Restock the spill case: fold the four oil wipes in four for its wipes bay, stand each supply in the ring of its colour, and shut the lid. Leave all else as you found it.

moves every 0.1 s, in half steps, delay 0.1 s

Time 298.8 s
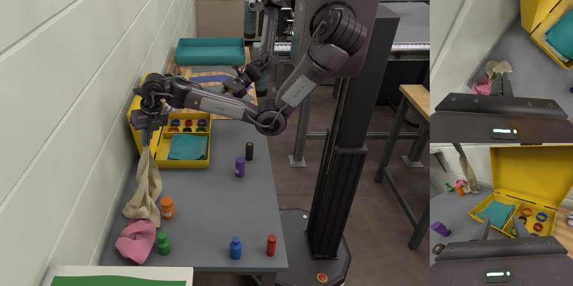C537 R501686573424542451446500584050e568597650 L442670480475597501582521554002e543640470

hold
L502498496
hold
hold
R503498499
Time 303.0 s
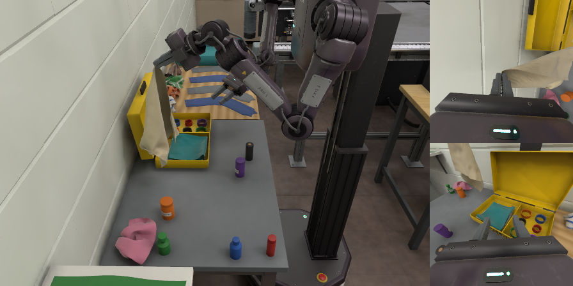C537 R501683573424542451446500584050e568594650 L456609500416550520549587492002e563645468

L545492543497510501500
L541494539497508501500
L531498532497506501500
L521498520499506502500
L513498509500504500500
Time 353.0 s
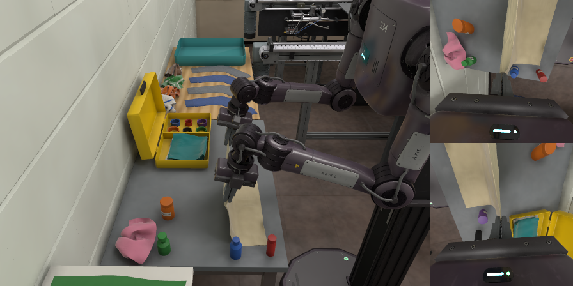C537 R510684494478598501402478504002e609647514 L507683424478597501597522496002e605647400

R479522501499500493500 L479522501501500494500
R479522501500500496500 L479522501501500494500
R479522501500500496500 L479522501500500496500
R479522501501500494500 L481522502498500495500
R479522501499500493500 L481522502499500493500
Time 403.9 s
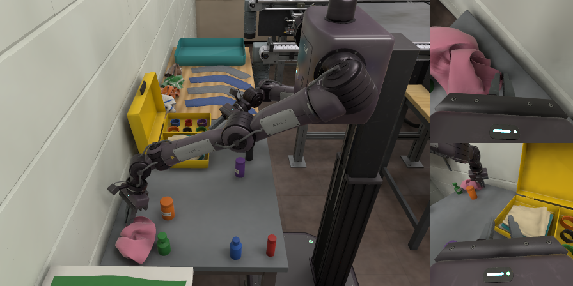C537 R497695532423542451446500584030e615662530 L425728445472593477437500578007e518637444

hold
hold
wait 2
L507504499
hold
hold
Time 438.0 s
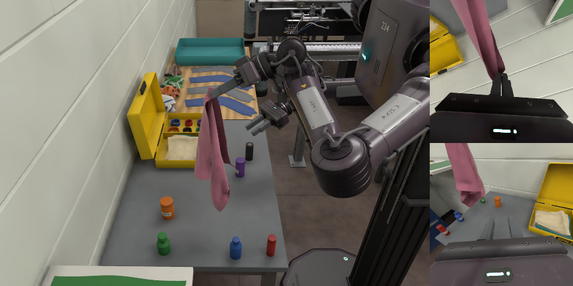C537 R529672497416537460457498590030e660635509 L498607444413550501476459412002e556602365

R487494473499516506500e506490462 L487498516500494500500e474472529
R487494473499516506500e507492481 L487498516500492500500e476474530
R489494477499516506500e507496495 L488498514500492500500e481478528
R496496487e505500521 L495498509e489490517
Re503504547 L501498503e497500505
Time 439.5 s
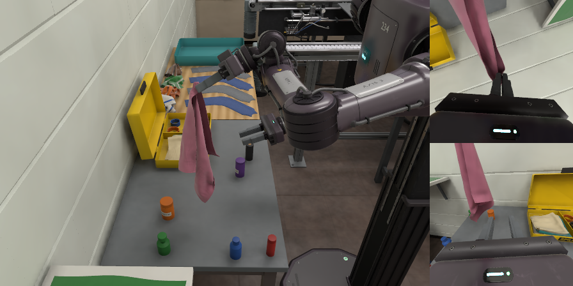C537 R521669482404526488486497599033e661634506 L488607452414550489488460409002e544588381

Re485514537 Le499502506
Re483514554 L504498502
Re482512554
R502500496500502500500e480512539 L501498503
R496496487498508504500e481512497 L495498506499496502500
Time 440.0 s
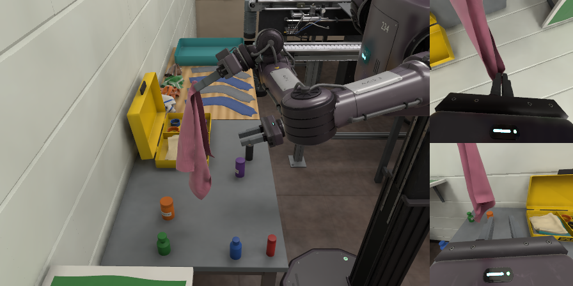C537 R520669481403524491490497599033e658637513 L487607453414550488488459409002e544587383

R490494475499514506500 L489498512499494502500
R488494471499516506500 L486498513500492500500e493500530
R488496471499516506503 L487500512502492501500e495498531
R489494474499516506500 L486498513502494501500e497500532
R490494479499514506500e471510469 L488498514500494500500e497504528
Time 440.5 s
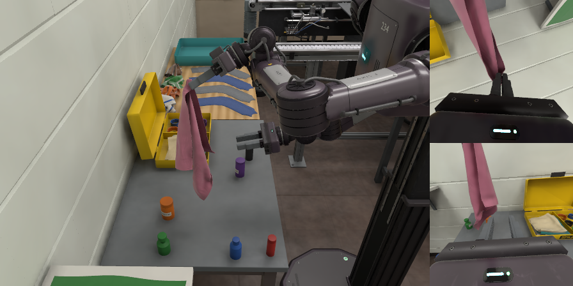C537 R517668474402519503503498600033e653639504 L483607457415550483494459409002e542586389

R497496487e468516510
R502498496500502500500e467520537
R502500501500502500500e466518545
R501498498e463516537 L504496502
R497498489499508502500e469510500 L495498506500496500500
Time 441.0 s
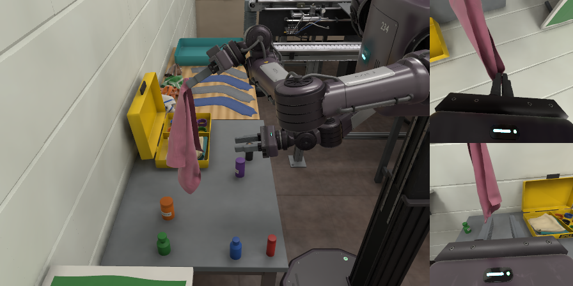C537 R516668472402517509508498600036e646643508 L482607458415550481496459409002e542586393

R492496480499514506500 L490500511500494500500
R489494477499514506500 L488498510500494500500
R491496478500512504500e473504461 L491498509500494500500
R496496482498510504500e472506476 L494498508
R498496490498506504500e478504486 L496498507501498503500
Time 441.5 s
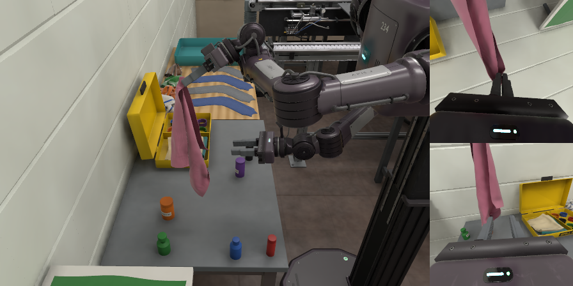C537 R513667467403513519519499598036e639644501 L478607461417550477501459409002e542586398

R500496496e486502493
L504498502500500500500
hold
L504498500
hold
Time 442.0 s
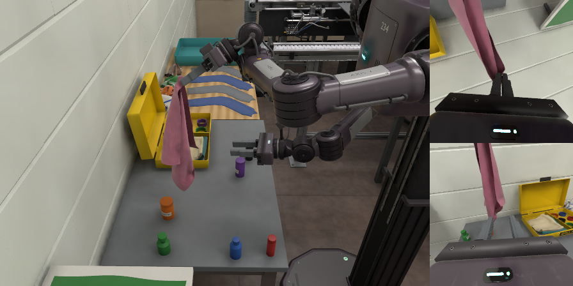C537 R513667466403512521521500598036e636645500 L478607462417550477501459409002e542587399

hold
hold
hold
hold
hold
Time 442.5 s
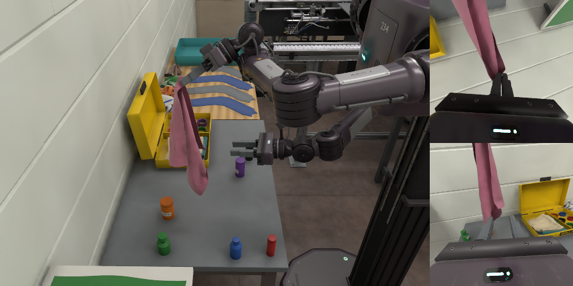C537 R513667466403512521521500598036e636645500 L478607462417550477501459409002e542587399

hold
hold
hold
hold
hold
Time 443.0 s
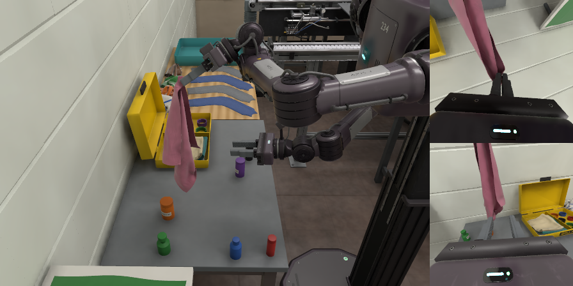C537 R513667466403512521521500598036e636645500 L478607462417550477501459409002e542587399

hold
hold
hold
hold
hold
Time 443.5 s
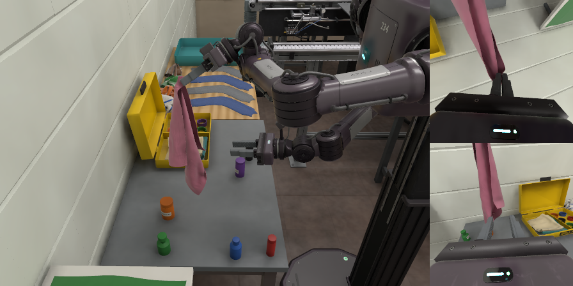C537 R513667466403512521521500598036e636645500 L478607462417550477501459409002e542587399

hold
hold
hold
hold
hold
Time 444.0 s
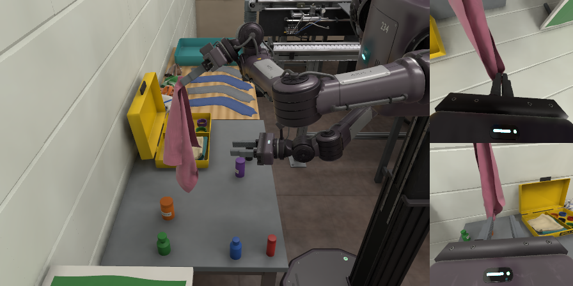C537 R513667466403512521521500598036e636645500 L478607462417550477501459409002e542587399

hold
hold
hold
hold
hold
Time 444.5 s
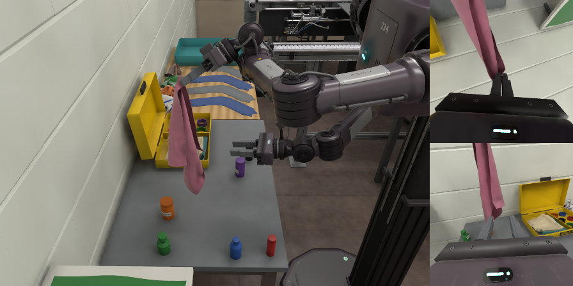C537 R513667466403512521521500598036e636645500 L478607462417550477501459409002e542587399

hold
hold
hold
hold
hold
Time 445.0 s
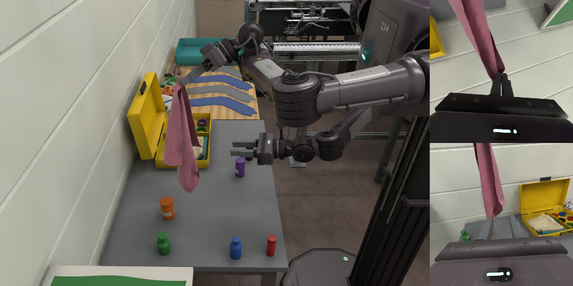C537 R513667466403512521521500598036e636645500 L478607462417550477501459409002e542587399

hold
hold
hold
hold
hold
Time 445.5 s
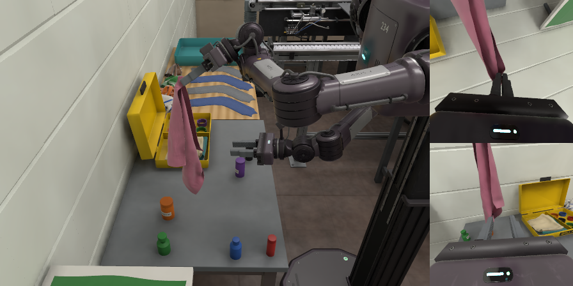C537 R513667466403512521521500598036e636645500 L478607462417550477501459409002e542587399

hold
hold
hold
hold
hold
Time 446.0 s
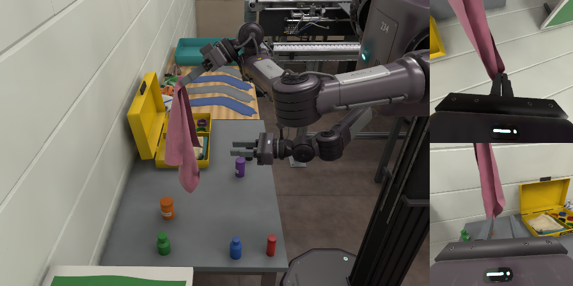C537 R513667466403512521521500598036e636645500 L478607462417550477501459409002e542587399

hold
hold
hold
hold
hold
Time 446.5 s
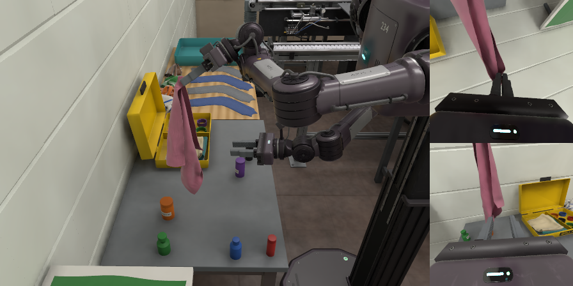C537 R513667466403512521521500598036e636645500 L478607462417550477501459409002e542587399

hold
hold
hold
hold
hold
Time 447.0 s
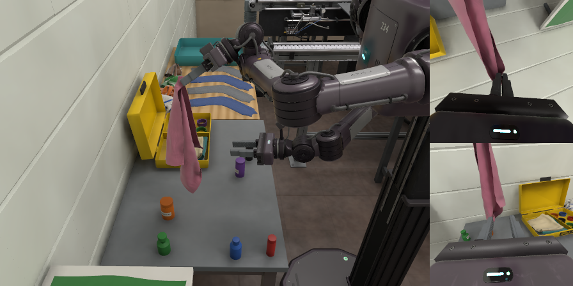C537 R513667466403512521521500598036e636645500 L478607462417550477501459409002e542587399

hold
hold
hold
hold
hold
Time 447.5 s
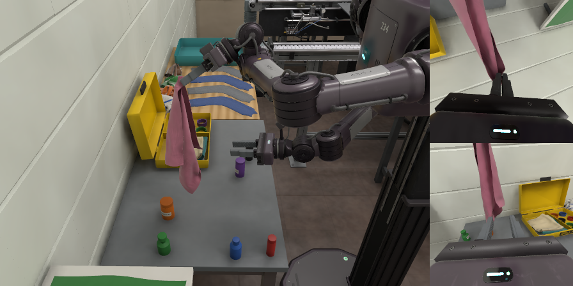C537 R513667466403512521521500598036e636645500 L478607462417550477501459409002e542587399

hold
hold
hold
hold
hold
R496500500500502500500
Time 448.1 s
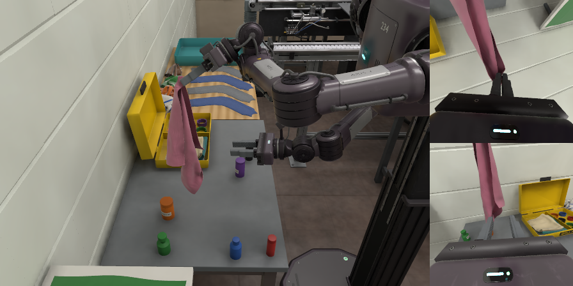C537 R513667466403512521521500598036e636645500 L478607462417550477501459409002e542587399

R486500502e474506498
R477500502500502500500e466506501
R472500502e462506499
R470500502500502500500e463506497
R470500502e461506498
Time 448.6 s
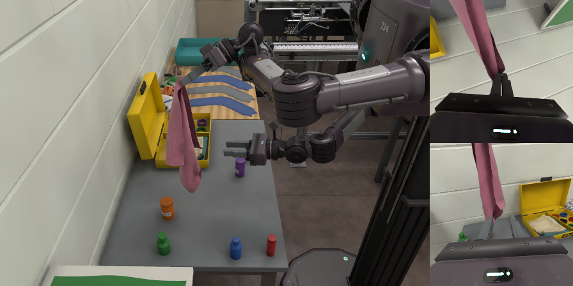C537 R507667467403512522523500597036e630646499 L478607462417550477501459409002e542587399

R471500503501502498500e462502496
R472500502e461502498
R470500501500502500500e455502500
R471502503e458500499
R470502505500502500500e460500500
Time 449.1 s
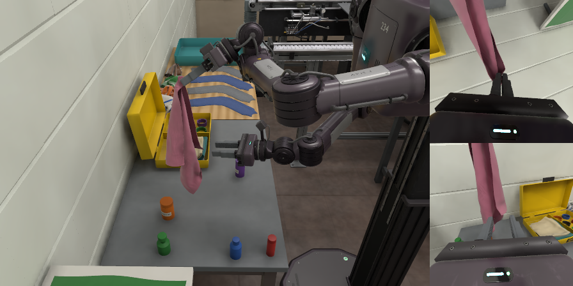C537 R498668467404512524525500597036e620647499 L478607462417550477501459409002e542587399

R470502505e463500497
R472502506
R472500506
R474500507
R478502507e472496506
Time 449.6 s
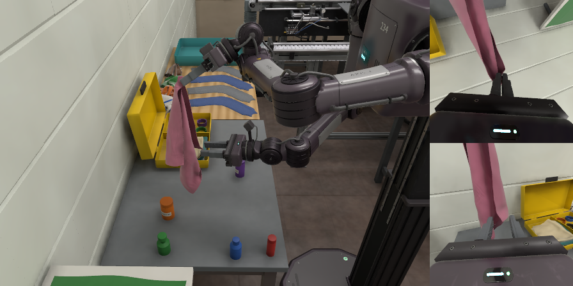C537 R489668469404512525525500597036e612646499 L478607462417550477501459409002e542587399

R486502506e472498510
R491500504e478498509
R496498503
hold
hold
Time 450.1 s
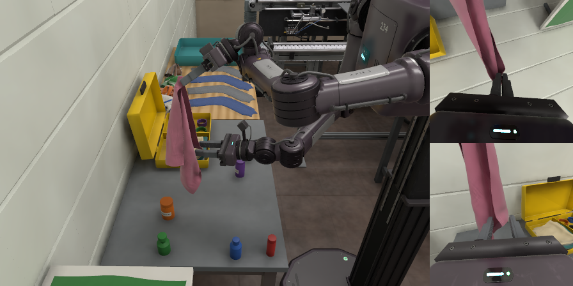C537 R485669470404512525525500597036e607646501 L478607462417550477501459409002e542587399

hold
hold
hold
hold
hold
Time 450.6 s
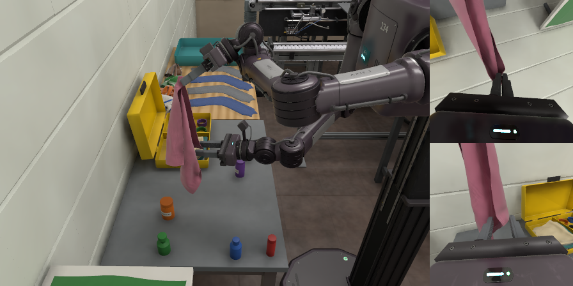C537 R485669470404512525525500597036e607646501 L478607462417550477501459409002e542587399

hold
hold
hold
hold
R500500500500500500491
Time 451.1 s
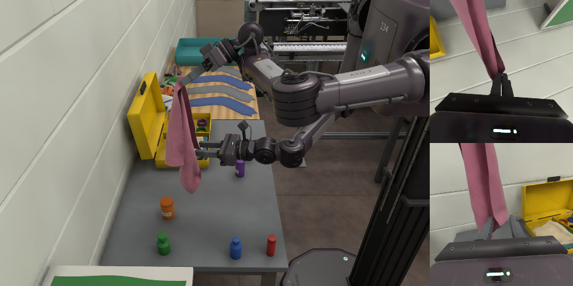C537 R485669470404512525525500597036e607646501 L478607462417550477501459409002e542587399

R498502499500500500485
R498502499
R498502499
hold
hold
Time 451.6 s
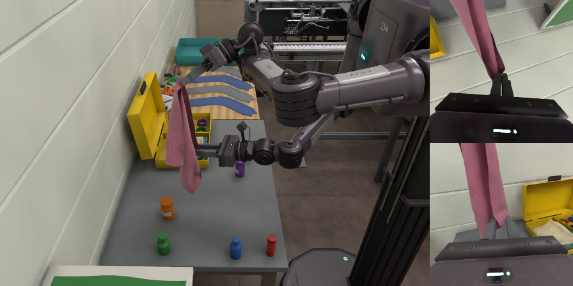C537 R484670470404512525525500597021e606646500 L478607462417550477501459409002e542587399

R502498501500500500490
R502498501500500500490
R502498501500500500503
hold
R503498499500500500497
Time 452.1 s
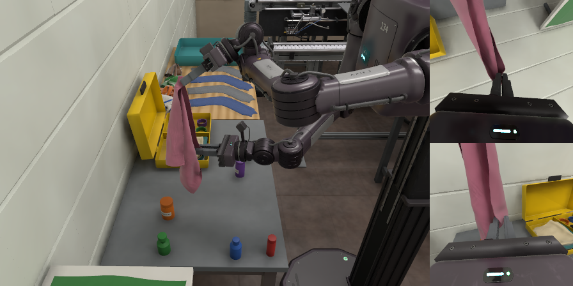C537 R484670470404513525525500597011e606646500 L478607462417550477501459409002e542587399

hold
hold
hold
hold
hold
R504498502500500500495
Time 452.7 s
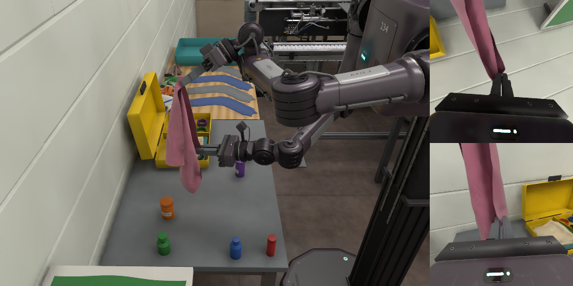C537 R484670470404513525525500597005e606646500 L478607462417550477501459409002e542587399

hold
hold
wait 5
R507498504503498499500 L509500496498502499500
R512498508509494496500 L514502489495506497500
R519498512513490493500 L520504483493510496500e505518469
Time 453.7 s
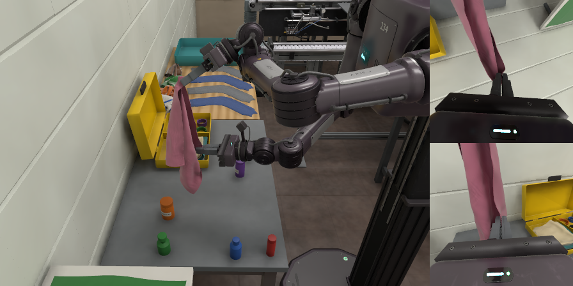C537 R485670470404513525525499597002e607646501 L478607461417550477501459409002e542587399

R523496516513488491500 L524506479491510495500e508526462
R526494515516488490500 L525506477489512495500e511528461
R524494515517488489500 L523506478489512495500e513532462
R523496516516488490500 L523508478492512494500e515532463
R521494515516486490500 L524510479492512494500e515526467
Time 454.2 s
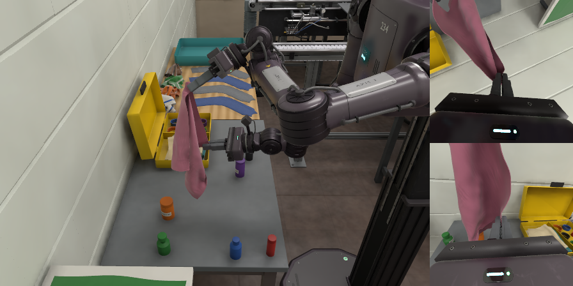C537 R490669474403519517514483598002e612648513 L483609456417552481489451414002e544591388

R521494515516486490500 L523508481489512495500
R523494516516488490500 L523510481489512495500
R523494516516488490500 L525510481489514495500
R522494514516488490500 L526510480489514495500
R523492512516488490500 L524510479490512493500
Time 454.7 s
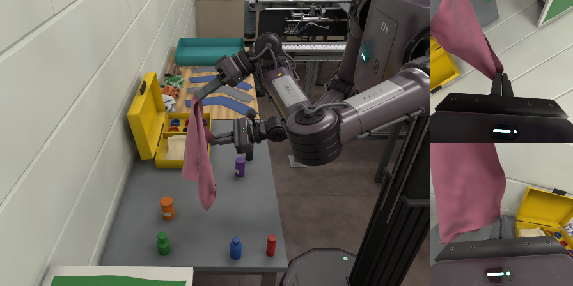C537 R496668479404527508499468595002e616646526 L489613450418556487475445421002e547596379

R522490514516488490500 L523512481492512494500
R522492514517488489500 L523512481491512495500
R522492514516488490500 L523514481489512495500
R520490513516488490500 L525514481489512495500
R520488513516488490500 L525514481490512493500
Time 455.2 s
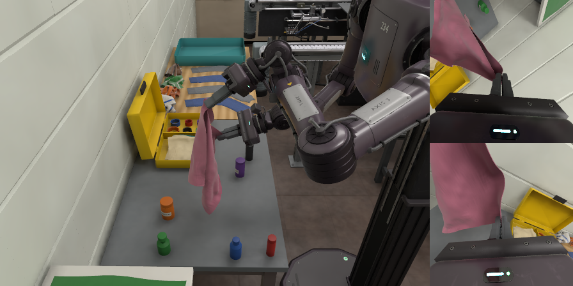C537 R502666482407536502484454587002e619644536 L495616444420559491462439430002e552600371

R522488514516488490500 L525514481490512493500
R523490512517488489500 L524516483489512495500
R521490511517488489500 L524514483491512495500
R521488511514488489500 L524514483492514494500
R522488509514488489500 L526516484490514493500e529532483
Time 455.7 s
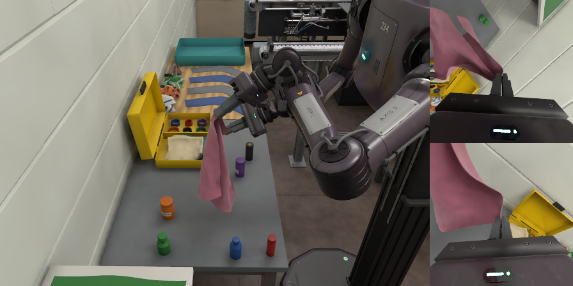C537 R508663486411545498469443576002e620640545 L501621440423563495451436441002e557604365

R521488511516488490500 L526518484489512495500e529528483
R521486511516486490500 L524518483489512495500
R521486511516488490500 L524516483489512495500
R522486509517488489500 L525518486489512495500
R522486509517488489500e491482527 L525518486489512495500
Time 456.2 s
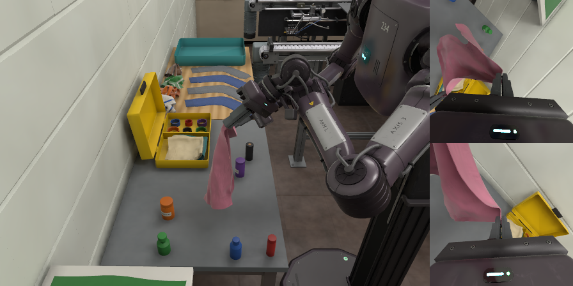C537 R513660489416554495455436563002e621635553 L507626435426568498441434454002e564610360

R522484509516488490500 L525518486492512494500
R521484506516488490500 L525518486492512494500
R521486506517488489500 L525520486489514495500
R522484505517488489500 L526520489489514495500e529522492
R522484505514488489500 L526520489490512493500e533526492
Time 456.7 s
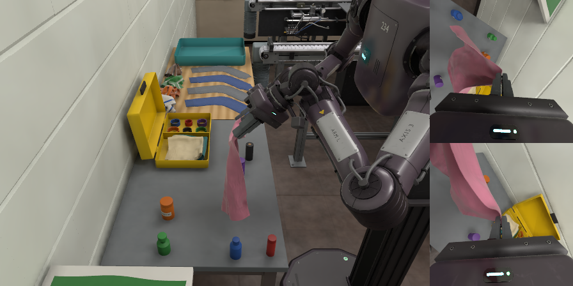C537 R519656491423564495442433546002e619631559 L514631431430572501432434468002e571613356

R522484505514488489500 L526520489489512495500
R523484503516486490500 L526520489491512495500
R521484502516486490500 L526520489492512494500
R521484502517488489500 L525520490490512493500
R522482505517488489500 L525522490489514495500
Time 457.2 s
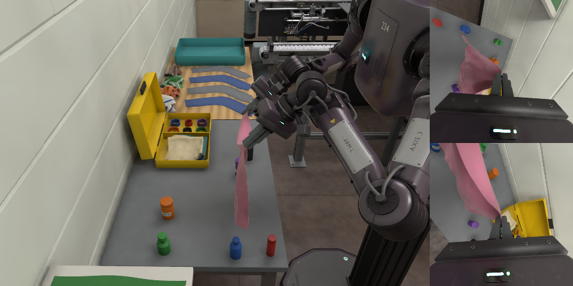C537 R524653493430571496431434530002e624632557 L520637428434575502426436481002e579618353

R520482506516488490500 L525524490489514495500
R521482502514490489500 L525522490489512495500
R520482501513490491500 L524520492491510495500
R517486502513490491500 L521518495494510495500
R513490500510492494500 L515512497496508495500
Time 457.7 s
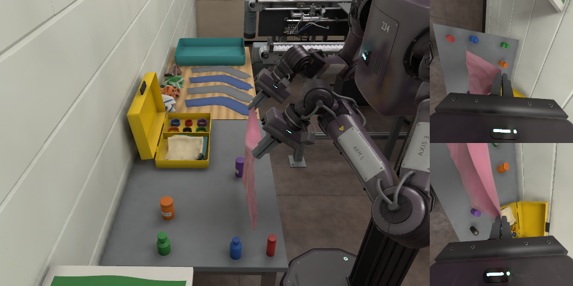C537 R529648494438579500422439510002e625636551 L526643425439579502421439498002e584619350

R509492500506496496500 L512508499495504497500
R504494500504498497500 L507504499
L504500500500502500500
hold
hold
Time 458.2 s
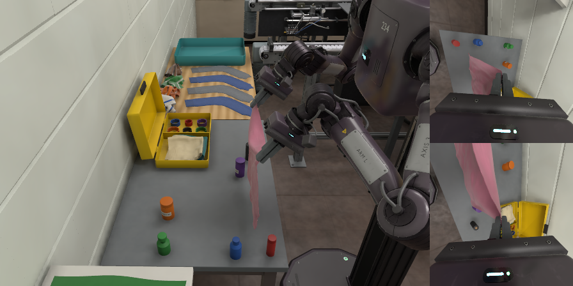C537 R531646494442581502419442503002e623638549 L528646425441581503419441503002e586620350

L502498501
hold
hold
hold
hold
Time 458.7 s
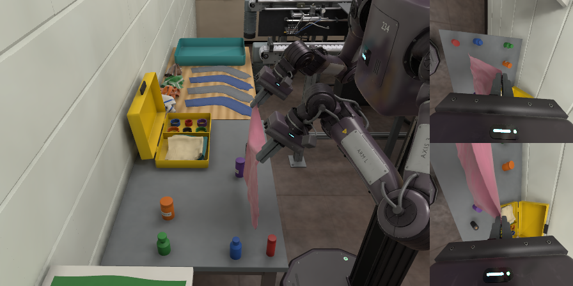C537 R531646494442581502419441503002e623637549 L528646425441581503419441503002e586621350

hold
hold
hold
hold
hold
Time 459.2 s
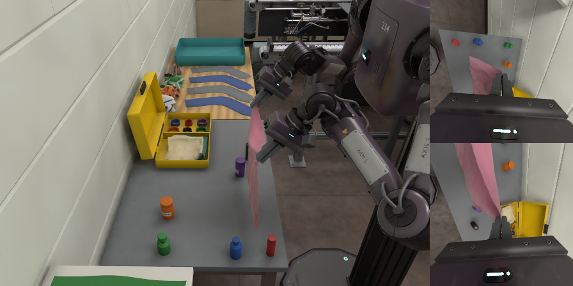C537 R531646494441581502419441503002e623637549 L528646425441581503419441503002e586621350

hold
hold
hold
hold
hold
